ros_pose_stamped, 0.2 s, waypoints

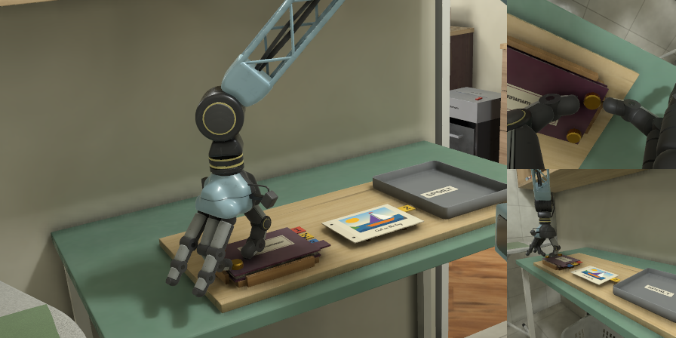R 358 626 57, 0 0 -100, -66 75 0, 31, tips 0 -28 158, 30 120 162, 0 26 161, -30 125 156. Camera -702 654 574, 95 -6 -31, -10 -99 -9
pose: {position: {x: 0.3585, y: 0.6262, z: 0.0566}, orientation: {x: 0.354, y: -0.935, z: 0.000, w: 0.002}}
gripper: {position: 0.0309}
thumb: {thumb_x: 0.0000, thumb_y: -0.0283, thumb_z: 0.1577}
index: {index_x: 0.0303, index_y: 0.1195, index_z: 0.1615}
middle: {middle_x: 0.0000, middle_y: 0.0259, middle_z: 0.1606}
ring: {ring_x: -0.0303, ring_y: 0.1251, ring_z: 0.1564}

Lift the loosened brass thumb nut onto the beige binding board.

pose: {position: {x: 0.3578, y: 0.6263, z: 0.0568}, orientation: {x: 0.130, y: -0.992, z: 0.004, w: 0.002}}
thumb: {thumb_x: 0.0000, thumb_y: -0.0281, thumb_z: 0.1577}
index: {index_x: 0.0303, index_y: 0.1229, index_z: 0.1582}
middle: {middle_x: 0.0000, middle_y: 0.0256, middle_z: 0.1604}
ring: {ring_x: -0.0303, ring_y: 0.1250, ring_z: 0.1565}
